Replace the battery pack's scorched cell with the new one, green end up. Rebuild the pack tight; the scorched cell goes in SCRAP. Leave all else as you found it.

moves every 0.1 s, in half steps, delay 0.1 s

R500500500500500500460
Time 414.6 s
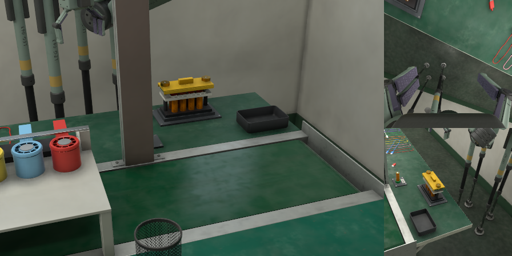C526 R418600601500600500428500431120e494563643

R514498496500504500460
R536496489500512500460
R565496482500518500460e525530524
R588494474500522500460e527514549
R602492469500526500460e523496564
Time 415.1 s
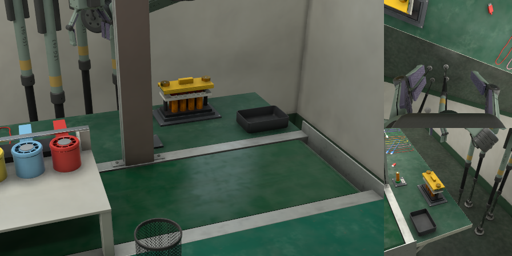C526 R428599598500600500421500438093e497567646

R606490469499528498460e519500555
R606490469499528498460e515500548
R608492468499528498500e509498539
R606492469499526498500e503490534
R605490467499526498500e502490525
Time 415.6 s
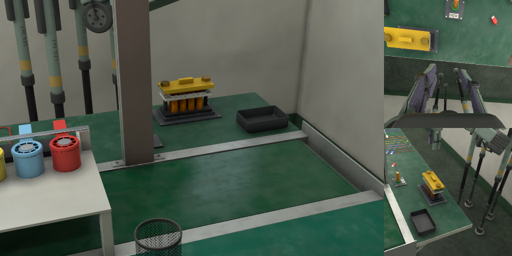C526 R458597589499600500408499461047e502568660

R597492470499524498500e504502509
R588498474499520498500
R565508479499514498500
R533518488e502504503
R513520494e498490511
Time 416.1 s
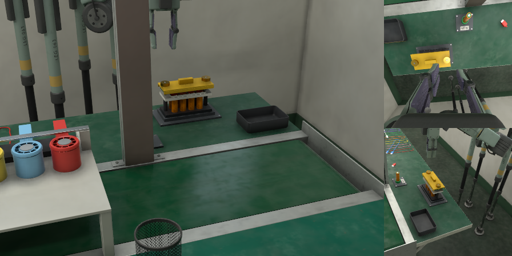C526 R481598582499600500402499478039e504570663

R503514498e494480513
R500508500
hold
hold
R500502500
R498516501500506500500
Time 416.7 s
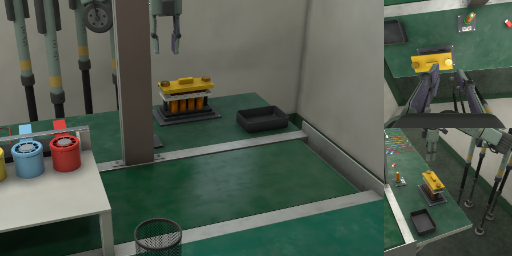C526 R481600582500600500402500478039e503568665

R497534502500510500500
R496552505500510500500
R496560505500510500500
R497550502
R498534501
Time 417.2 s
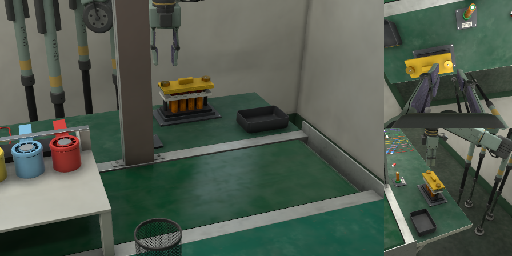C526 R480611583500600500401500486039e506575667

R500520500
R501510502
hold
R500502500
hold
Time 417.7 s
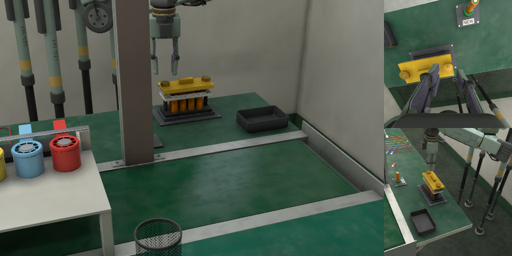C526 R480616583500600500401500486039e507576667

hold
hold
R500520500500534500500
R499538498502562499500
R499544498502546499500
R500534500500516500478
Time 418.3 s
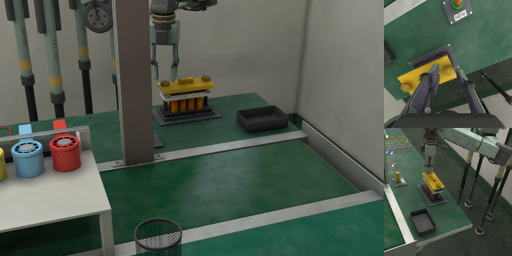C526 R480622583500600501401500515039e508582666

R500518500
R500506500
hold
hold
hold
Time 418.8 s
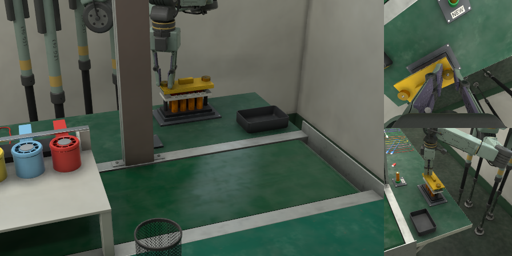C526 R480625583500600500401500517024e508583666

hold
R500500500500498500492
hold
hold
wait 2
R500500500500452500500
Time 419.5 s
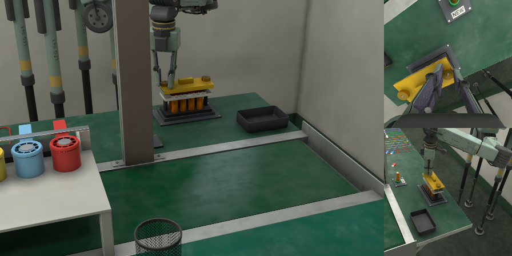C526 R480625583500600500401500516023e508583666

R502500499500402500500
R502500499500382500500e492462510
R502500499500382500500
R501500502500380500500
R501500502500384500500
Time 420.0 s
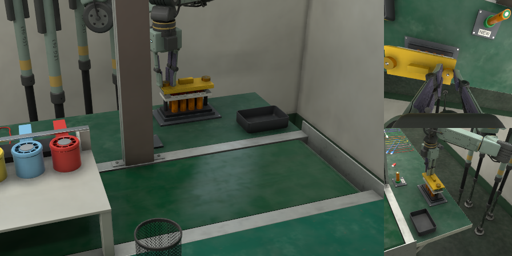C526 R480625583500600500421500439023e507576668

R501500502500382500500
R501500502500380500500e493480504
R501500502500382500500e497492502
R501500502500380500500e496490501
R500500500500380500500e500498500
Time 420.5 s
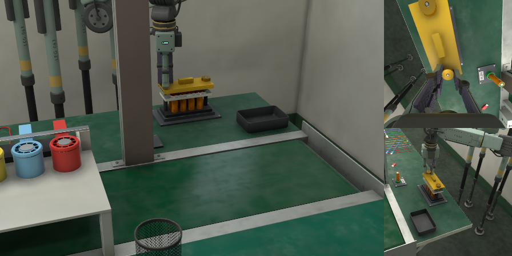C526 R480625583500600500530500405023e505569670

R500500500500382500500e501502497
R500500500500380500500e502506499
R499500503500382500500e500500500
R498500501500384500500e502504499
R498500501500382500500
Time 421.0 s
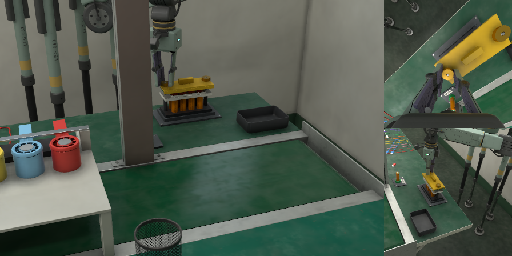C526 R480624584500600500599500485023e505570670

R500500500500380500500e500502500
R500500500500382500500e500500500
R500500500500382500500e503508498
R500500500500382500500
R499500498500382500500e500500500
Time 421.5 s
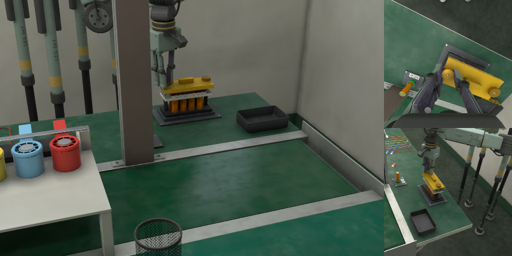C526 R480624584500600500565500576023e505570670

R499500498500380500500e500500500
R499500498500382500500e502506499
R499500498500382500500e500500500
R500500500500382500500
R500500500500390500510
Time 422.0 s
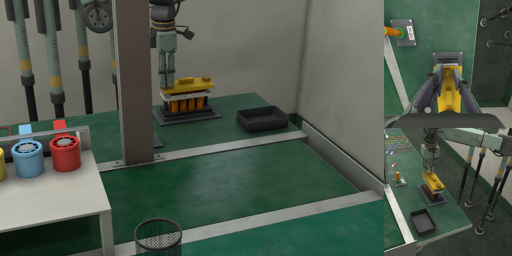C526 R480624583500600500461500592023e505569670

R500500500500432500508e492480503
R500500500500476500500
hold
R500500500500508500500
R498500501500550500500
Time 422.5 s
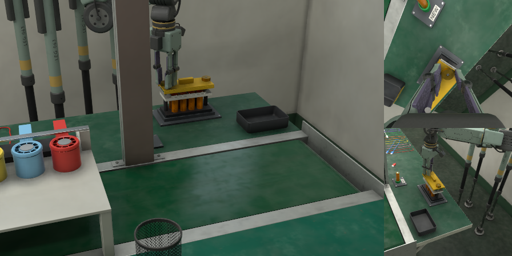C526 R480624583500600500420500560031e503565670

R498500501500596500500
R500500500499616498500
R500500500500620500500
R501500502500618500500e512542490
R501500502500618500500
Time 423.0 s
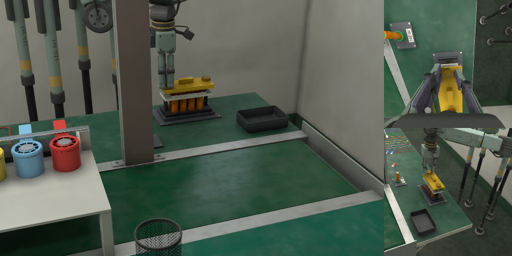C526 R480624583500600500499500600031e506575669

R501500502500616500500
R501500502500618500500e503514498
R502500499500618500500e500500500
R502500499499618498500
R502500499499618498500e499496503
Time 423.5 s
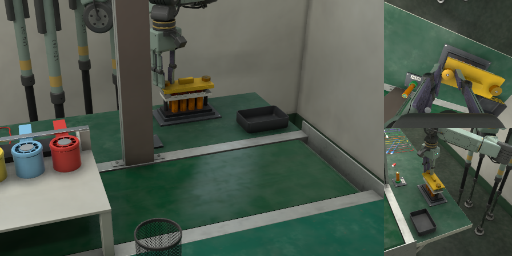C526 R480624584500600500589500545031e508580668

R500500500500618500500
R500500500502620499500e499500496
R502502499500618500500e498494501
R502500499500616500500
R500498500500620500500e499496498
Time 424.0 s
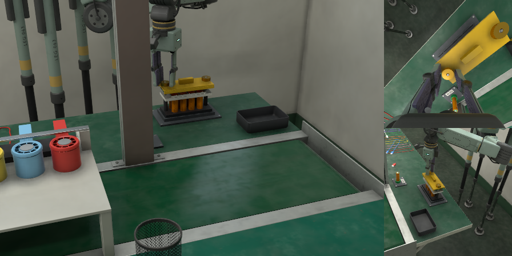C526 R480624583500600500580500440031e508579668

R499500498500618500500e499496498
R500500500500618500500
R499500498500616500500e499498498
R499500498500620500500
R500500500500620500500e499498498
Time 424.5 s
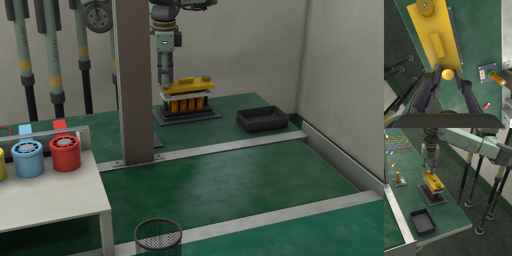C526 R480624583500600500493500400031e508579668

R500502500500618500500e498492501
R500500500500618500500
R497500499500618500500e501502497
R499502498500616500500e498494501
R500498500499608498486
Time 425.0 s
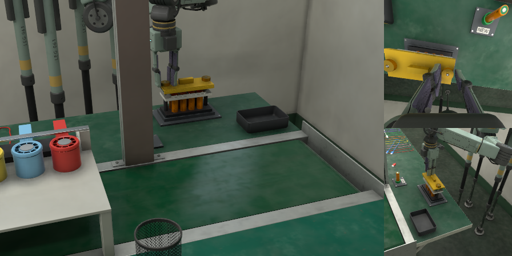C526 R480624583500600500404500473031e508579667

R498500501500570500500
R500500500500524500500
hold
hold
hold
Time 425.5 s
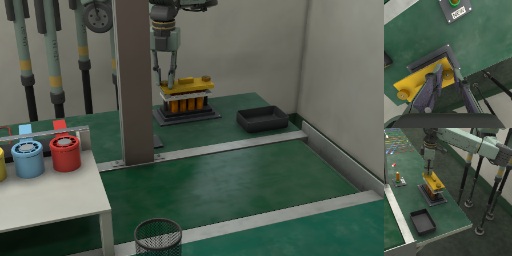C526 R480624583500600500401500515024e508581667

R500498500500500500491
hold
hold
hold
hold
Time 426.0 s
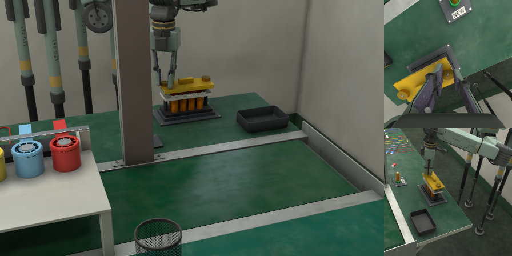C526 R480624583500600500401500515023e508581667

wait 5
R500496500500450500500
R500496500500400500500
R500498500500382500500
R501498502500382500500
R501498502500380500500
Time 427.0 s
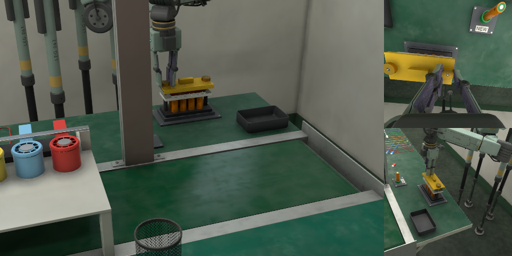C526 R480624583500600500421500439023e506575669

R501498502500380500500e487456509
R503496501500382500500e493478504
R501496502500382500500e497492502
R500498500500382500500e498496501
R500498500500382500500e499498503
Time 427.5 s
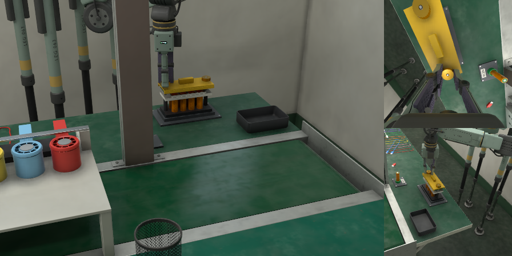C526 R480624583500600500520500402023e505569670

R500498500500380500500e501500502
R499498503500384500500e501502502
R499498503500382500500e502504503
R498496501500382500500e501502502
R500496500499380498500e497490502
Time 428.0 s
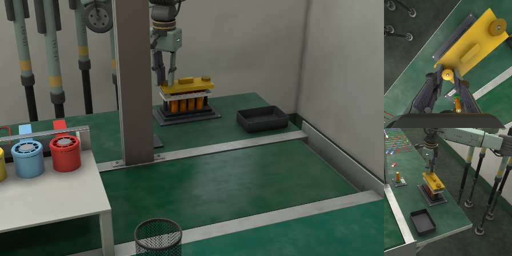C526 R480624584500600500597500475023e505570670

R498498501499380498500e498496501
R498498501500382500500e498496501
R498498501500382500500e502504499
R500496500500380500500e500498500
R499496498500382500500e501504497
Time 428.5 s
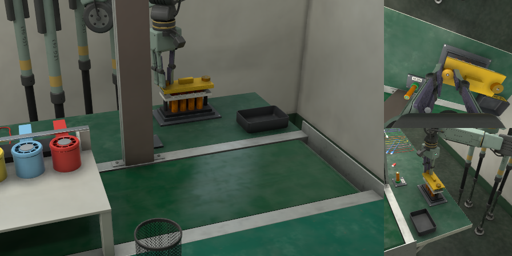C526 R480624584500600500573500569023e505570670

R499498498500382500500
R497498499500384500500e499498498
R500496500500382500500e500500500
R500498500500380500500e502506496
R500498500500380500500e499498498
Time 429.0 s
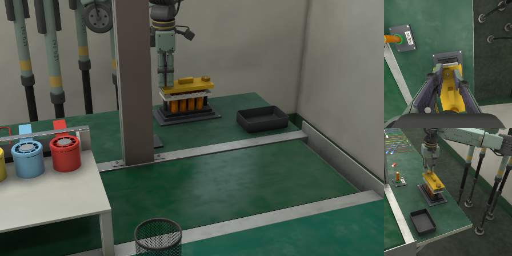C526 R480624583500600500459500591023e505570670

R499498498500392500510
R500498500500430500508
R500498500500474500500
hold
R500500500500510500500
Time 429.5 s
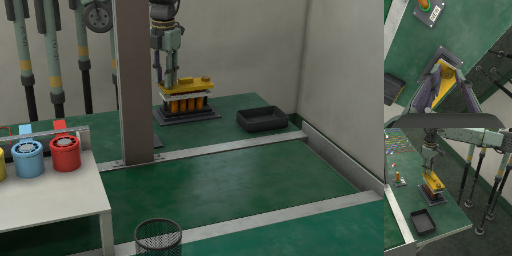C526 R480624583500600500419500558031e503566670

R501500502500550500500
R501500502500594500500e514536496
R500502500500616500500
R500500500500616500500
R498500501502616499500
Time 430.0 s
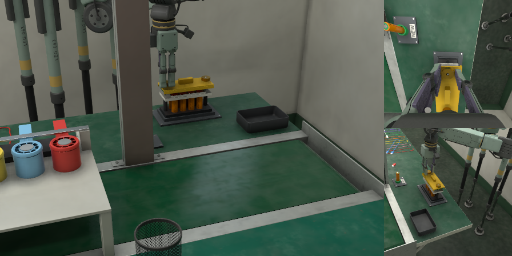C526 R480624583500600500486500599031e506574669

R501500502501618497500e510538489
R501500502500618500500e506524494
R501500502500620500500e501502502
R500500500500616500500
R500500500500616500500e498496501
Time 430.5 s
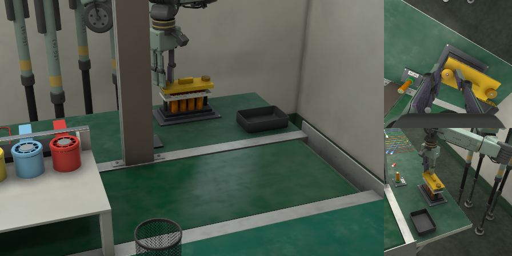C526 R480624584500600500582500557031e508579668

R502502499500620500500
R503498501500618500500e501504497
R502500499500616500500e498492501
R502500499500618500500
R500500500500618500500e499496503
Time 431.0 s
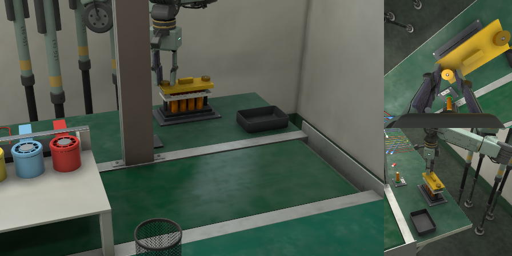C526 R480624584500600500587500450031e508579668

R499500498500618500500e498494501
R499500498500618500500
R499500498500618500500e499498498
R501500497500620500500
R500498500500620500500e499494503
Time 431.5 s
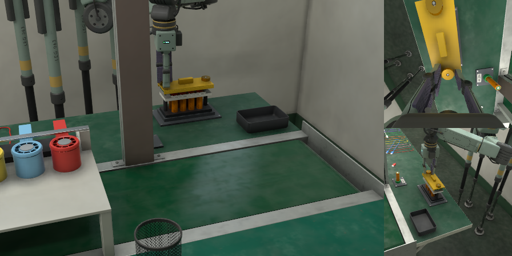C526 R480624583500600500505500400031e507579668

R500502500500620500500e499494503
R500500500500618500500
R497500499500618500500e499496498
R497500499500620500500
R498500501499618498500e502514496
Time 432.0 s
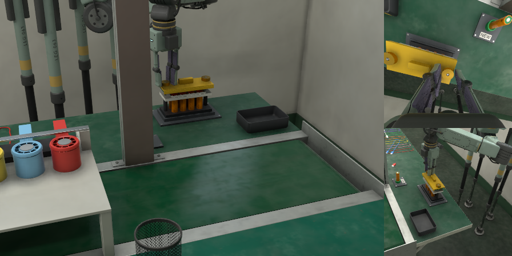C526 R480624583500600500407500462031e508579667

R500502500500608500486
R500500500500568500500
R500498500500524500500
R500500500
hold
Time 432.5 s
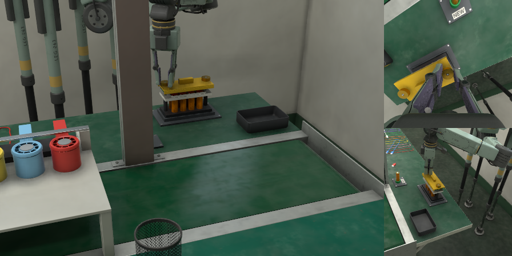C526 R480624583500600500401500514024e508583667

hold
R500500500500498500491
hold
hold
hold
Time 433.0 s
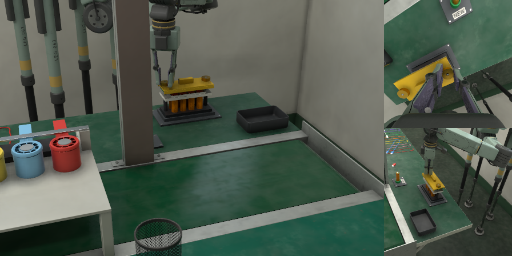C526 R480624583500600500401500513023e508583667

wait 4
R500502500
hold
hold
R502502499500452500500
R502502499500402500500
R502502499500382500500
R503502501500382500500
R503502501500382500500
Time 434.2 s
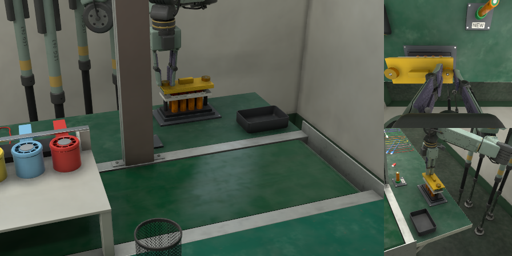C526 R480624583500600500415500447023e507577668

R503502501500382500500
R501502502500382500500
R501502502500382500500e493478504
R501502502500382500500e497488502
R501502502500382500500e497490502
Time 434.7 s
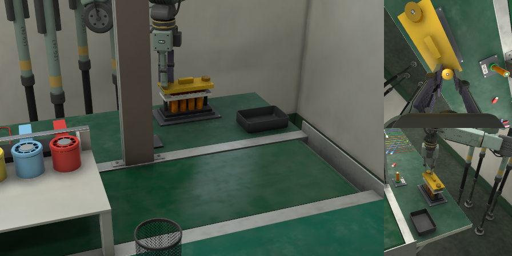C526 R480624583500600500499500400023e505570670

R501502502500382500500e500500500
R501502502500382500500e501502502
R499502503500384500500e503506501
R499502503500384500500
R499502503500384500500e501502502
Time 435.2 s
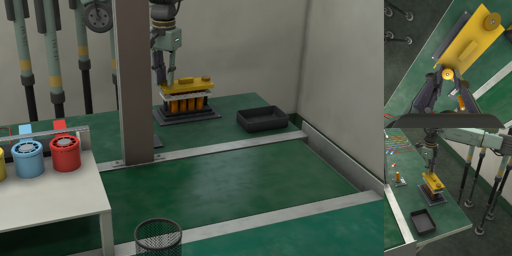C526 R480624583501600500593499464023e505568670

R498502501500380500500e500502500
R500502500500384500500e502508499
R500502500500382500500e500500500
R500502500498382501500e502508496
R499502498498382501500
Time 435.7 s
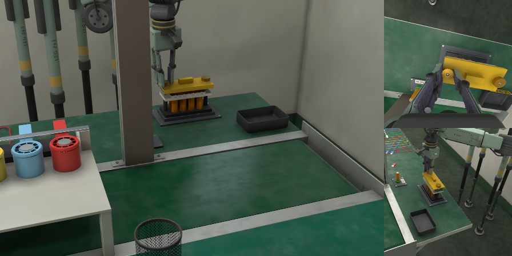C526 R480624584500600500580499560023e505569670

R499502498500382500500e500500500
R499502498500380500500e502504499
R499502498500380500500e503508498
R499502498500380500500e500500500
R501502497500384500500
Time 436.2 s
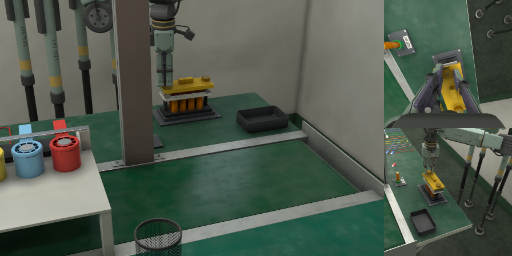C526 R480624584500600500471500596023e505569670

R501502497500390500510
R501502497500432500508
hold
hold
R498498501500508500500
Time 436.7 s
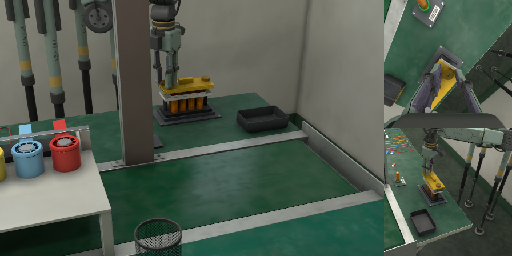C526 R480624583500600500420500559033e503564670

R498500501500550500500e511522498
R501500502500594500500
R501500502500614500500
R498500501500616500500
R500500500500620500500e513542494
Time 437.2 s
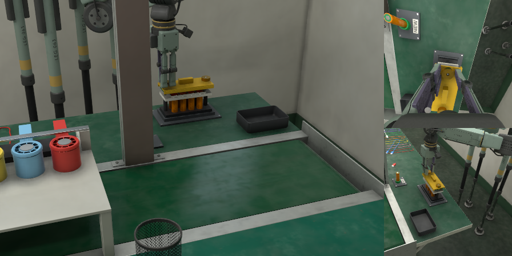C526 R480624583500600500476500597031e506572669

R501502502500618500500
R501500502500618500500
R500500500500618500500e504514499
R502500499500616500500e501502502
R503500501499620498500
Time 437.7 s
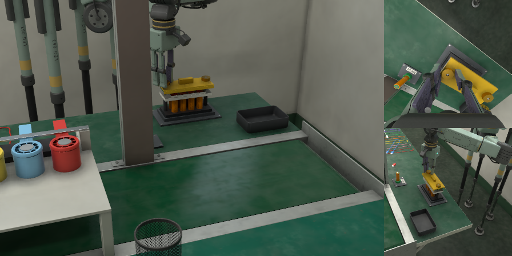C526 R480624584500600500569500573031e507579668

R500500500500620500500e499496503
R500500500500616500500
R502500499500616500500e500500500
R502502499500620500500e498492501
R499500498500616500500
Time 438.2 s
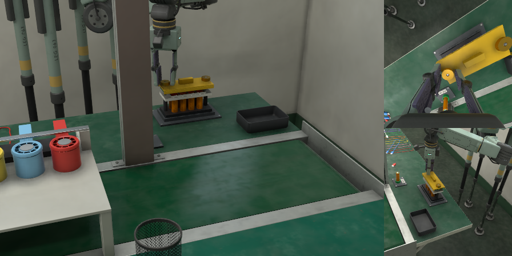C526 R480624583500600500591500459031e507578668

R500500500500618500500e499498498
R502500499500618500500
R500498500500616500500e501504497
R499500498500618500500e498492501
R499500498500618500500
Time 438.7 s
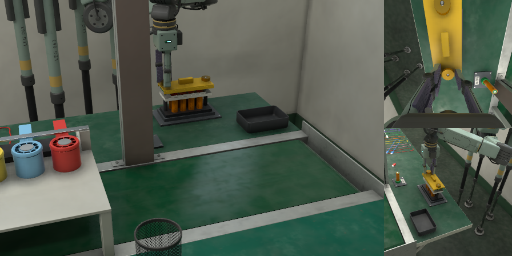C526 R480624583500600500515500401031e508580668

R499500498500618500500e500498500
R499502498500618500500e498494501
R498500501500616500500
R498500501500618500500e499496503
R500500500500618500500
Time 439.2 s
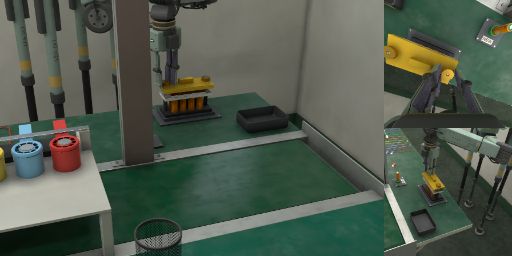C526 R480624583500600500418500443031e508580667

R500498500500610500486
R499502498500568500500
R500502500500524500500
hold
R500500500500500500500
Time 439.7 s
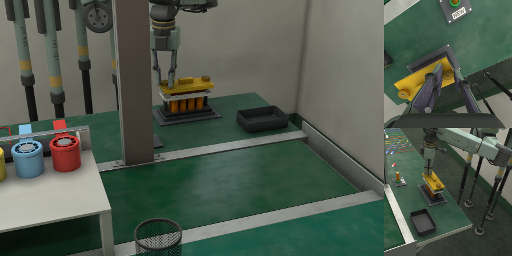C526 R480624583500600500401500515025e508582667

hold
R500500500499500498490
hold
R500500500500500500500
hold
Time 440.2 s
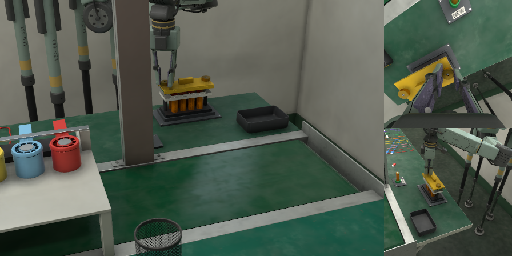C526 R480624583500600500401500515023e508582667

hold
R502500499500450500500
R502500499500400500500e493466507
R502500499500386500500
R502500499500384500500
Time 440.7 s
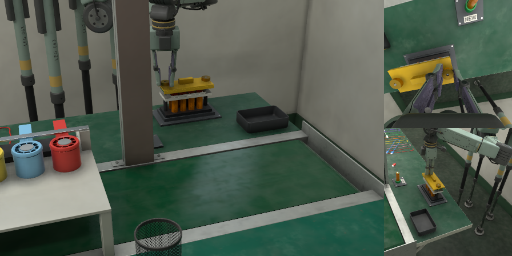C526 R480624583500600500405500468023e507577668

R503500501500380500500
R503500501500380500500
R503500501500382500500e492474505
R501500502500382500500e495488503
R501500502500382500500e499500503
